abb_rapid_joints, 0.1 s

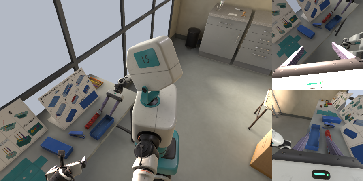R joints 37 81 -68 115 -34 30 -92, 404 -178 896, 30 84 -45, 94 -33 1, 77. L joints 65 90 -51 116 -62 70 -35, 418 300 1056, 31 -54 -78, -86 -50 0, 128. Torso joints 363. Base. Camera 30 614 1919, 13 -71 -69, -98 -18 0
T_ROB_R: MoveAbsJ [37.4,80.7,-67.9,115.0,-33.9,30.3,-92.1], vmax, fine, tool0;
T_ROB_R: g_MoveTo 77.0;
T_ROB_L: MoveAbsJ [65.0,90.4,-51.2,116.2,-62.4,70.3,-34.8], vmax, fine, tool0;
T_ROB_L: g_MoveTo 127.7;
Set_torso [362.8];
Set_base [0.0,0.0,0.0];

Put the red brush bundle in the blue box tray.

T_ROB_R: MoveAbsJ [51.5,76.8,-71.5,114.6,-57.8,36.7,-62.8], vmax, fine, tool0;
T_ROB_R: g_MoveTo 75.8;
T_ROB_L: MoveAbsJ [65.0,90.4,-51.2,116.1,-62.3,70.3,-34.8], vmax, fine, tool0;
